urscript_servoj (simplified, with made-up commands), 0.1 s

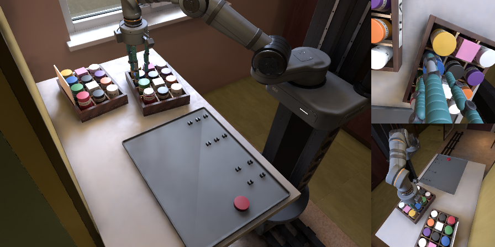R joints 13 43 55 51 -26 88 -46, 493 -437 109, 0 0 -100, -58 -81 0, 48. Torso joints 720. Camera 853 464 779, -38 -58 -72, -84 53 2
servoj([0.2209, 0.7433, 0.9606, 0.8826, -0.4508, 1.5410, -0.7963])
rq_move(159)
set_torso([0.720])

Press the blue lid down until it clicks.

servoj([0.2261, 0.7363, 0.9589, 0.8798, -0.4544, 1.5494, -0.7977])
